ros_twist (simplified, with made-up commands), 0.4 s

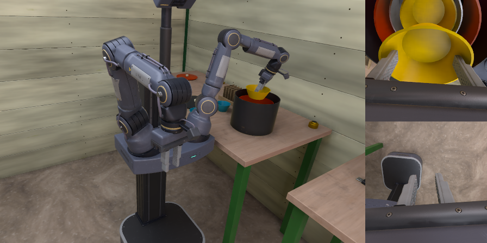R 481 -254 247, 0 0 -100, 18 -98 0, 30. L 79 561 236, -31 -15 -94, 43 -90 0, 92. Base. Camera 989 -566 681, -74 50 -44, 53 84 6

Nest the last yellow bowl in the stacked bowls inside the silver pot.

right_twist: {linear: {x: 0.000, y: 0.000, z: 0.000}, angular: {x: 0.00, y: 0.00, z: 0.00}}
right_gripper: {position: 0.030}
left_twist: {linear: {x: 0.001, y: 0.001, z: -0.186}, angular: {x: 0.00, y: 0.00, z: 0.00}}
left_gripper: {position: 0.093}
cmd_vel: {linear: {x: 0.000, y: 0.000}, angular: {z: 0.000}}
